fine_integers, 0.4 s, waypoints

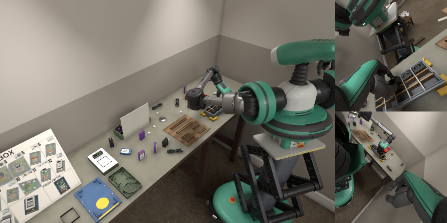R 211 -331 322, 1 0 -100, 71 71 0, 3, tips 15 34 124, 16 60 125, 6 43 74, -10 40 66, -22 39 60. L 425 139 64, -1 -3 -100, 87 50 -2, 7, tips 17 -31 124, 17 -61 126, 7 -45 63, -10 -43 56, -22 -42 51. Base. Camera -658 815 964, 76 -21 -62, -27 -96 0
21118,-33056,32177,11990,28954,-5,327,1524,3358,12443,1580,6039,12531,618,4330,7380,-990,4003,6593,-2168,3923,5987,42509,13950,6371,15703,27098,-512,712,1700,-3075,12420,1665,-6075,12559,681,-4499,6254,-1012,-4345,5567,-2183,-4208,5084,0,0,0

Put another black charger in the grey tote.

21111,-33004,32225,11931,28965,51,315,1502,3420,12454,1568,6037,12527,662,4303,7371,-996,3990,6613,-2146,3926,5999,42417,13903,5346,15734,27157,-454,0,1817,-4753,11908,1857,-4483,12005,680,-4507,6255,-1025,-4374,5546,-2113,-4127,5142,-1,-15,-8
